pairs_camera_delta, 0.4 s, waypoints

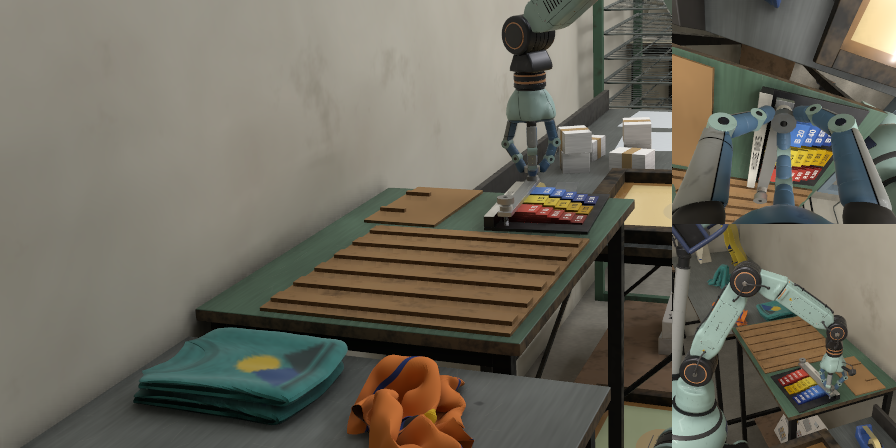R 373 -110 2129, 8 96 26, 78 11 -61, 25, tips 0 -20 146, 17 11 146, -19 10 146. Base. Camera 559, -7 -96 -27

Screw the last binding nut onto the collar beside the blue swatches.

position x=-1 y=+0 z=+0 rotation rx=-3.1 ry=-41.0 rz=-11.5 grip=+8 thumb thumb_x=+0 thumb_y=-5 thumb_z=+0 index index_x=+5 index_y=+2 index_z=+0 middle middle_x=-4 middle_y=+2 middle_z=+0 | base forward=+0 left=+0 turn_left=+0.0
